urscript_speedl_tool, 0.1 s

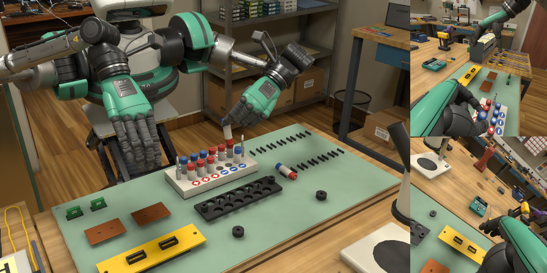R -130 384 657, 0 100 0, 52 0 -86, 96, tips 15 -12 123, 21 106 124, 4 106 125, -13 107 122, -28 104 102. L 42 432 856, -65 75 15, 30 7 95, 5, tips 15 -32 125, 15 -60 126, 7 -44 66, -10 -42 58, -22 -41 53. Base. Camera 1475, -1 49 87, 100 3 0

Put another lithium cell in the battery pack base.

speedl(in_tool([0.000, 0.000, 0.000, 0.00, 0.00, 0.00]), a=5) # right
rq_move(0) # right
set_thumb([0.000, 0.000, 0.000]) # right
set_index([0.000, 0.000, 0.000]) # right
set_middle([0.000, 0.000, 0.000]) # right
set_ring([0.000, 0.000, 0.000]) # right
set_little([0.000, 0.000, 0.000]) # right
speedl(in_tool([-0.076, -0.079, 0.124, 0.08, 0.43, -0.23]), a=5) # left
rq_move(255) # left
set_thumb([0.000, 0.000, 0.000]) # left
set_index([0.000, 0.000, 0.000]) # left
set_middle([0.000, 0.000, 0.000]) # left
set_ring([0.000, 0.000, 0.000]) # left
set_little([0.000, 0.000, 0.000]) # left
set_base([0.000, 0.000, 0.00])
